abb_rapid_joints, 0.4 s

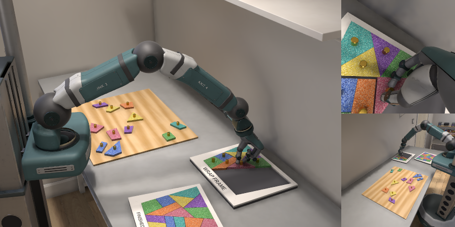R joints -4 59 74 29 2, 692 59 28, -33 0 -94, 94 4 -33, 4, tips 20 23 126, 23 45 119, 5 40 64. Torso joints 628. Base. Camera 302 -1335 985, 8 88 -46, 99 -11 -4
MoveAbsJ [-3.8,58.7,74.2,29.3,1.8], vmax, fine, tool0;
g_MoveTo 4.4;
Set_thumb [20.3,23.2,125.9];
Set_index [23.1,45.3,119.0];
Set_middle [5.2,40.0,64.2];
Set_torso [628.0];
Set_base [0.0,0.0,0.0];

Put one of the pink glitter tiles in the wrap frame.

MoveAbsJ [-3.9,58.8,74.1,29.2,1.8], vmax, fine, tool0;
g_MoveTo 7.0;
Set_thumb [21.3,19.2,125.9];
Set_index [22.0,43.2,118.0];
